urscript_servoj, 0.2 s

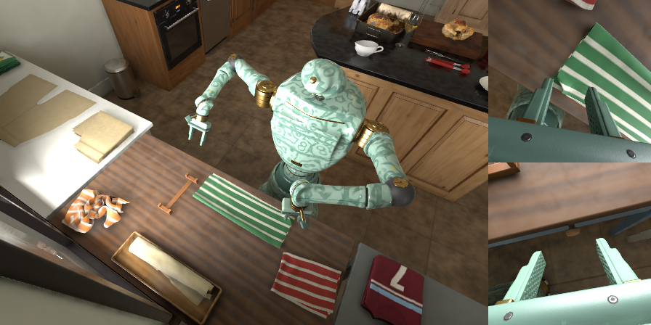R joints 105 127 -114 127 -122 54 -10, 299 -525 869, 50 -1 -87, -1 -100 1, 66. L joints 117 28 -111 105 -105 89 71, 475 108 945, 1 0 -100, 41 -91 0, 42. Torso joints 274. Base. Camera 946 136 1920, -51 -28 -81, -51 86 2
servoj([1.8346, 2.2221, -1.9899, 2.2210, -2.1261, 0.9444, -0.1801]) # right
rq_move(103) # right
servoj([2.0402, 0.4900, -1.9313, 1.8306, -1.8369, 1.5463, 1.2386]) # left
rq_move(159) # left
set_torso([0.274])
set_base([0.000, 0.000, 0.0000])

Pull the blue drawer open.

servoj([1.7382, 2.2177, -1.9475, 2.2287, -2.0852, 0.8455, -0.1388]) # right
servoj([2.0945, 0.5024, -1.9056, 1.8560, -1.8213, 1.5892, 1.2315]) # left
set_torso([0.256])
set_base([0.000, 0.000, -0.0002])
